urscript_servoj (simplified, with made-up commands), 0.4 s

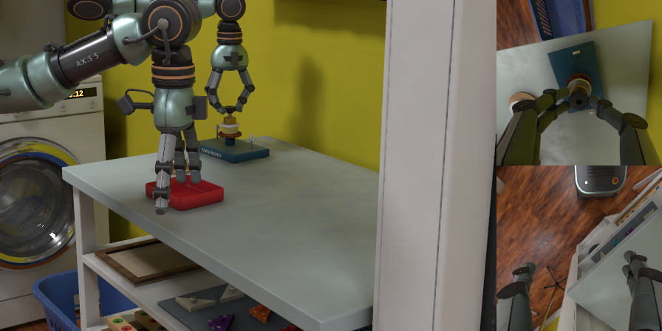R joints 22 -7 93 -7 -114 -90, 518 -194 159, 0 0 -100, 0 100 0, 126, tips 0 -75 146, 12 74 147, -12 74 147. L joints 12 51 68 50 -88 -166, 437 602 117, 0 -1 -100, 86 51 0, 27, tips 0 22 145, 12 -22 146, -12 -21 147. Torso joints 826. Base. Camera 816 -1285 503, -17 95 -27, 98 17 0
right: servoj([0.3811, -0.1255, 1.6169, -0.1279, -1.9971, -1.5770])
right: rq_move(0)
right: set_thumb([0.000, -0.075, 0.146])
right: set_index([0.012, 0.074, 0.147])
right: set_middle([-0.012, 0.074, 0.147])
left: servoj([0.2070, 0.8944, 1.1861, 0.8731, -1.5318, -2.9059])
left: rq_move(201)
left: set_thumb([0.000, 0.022, 0.145])
left: set_index([0.012, -0.022, 0.146])
left: set_middle([-0.012, -0.021, 0.147])
set_torso([0.826])
set_base([0.000, 0.000, 0.0000])

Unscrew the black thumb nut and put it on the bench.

left: servoj([0.2055, 0.8968, 1.1864, 0.8766, -1.5320, -2.8975])
left: rq_move(216)
left: set_thumb([0.000, 0.023, 0.146])
left: set_index([0.012, -0.015, 0.146])
left: set_middle([-0.012, -0.012, 0.147])
set_base([0.000, 0.000, 0.0003])
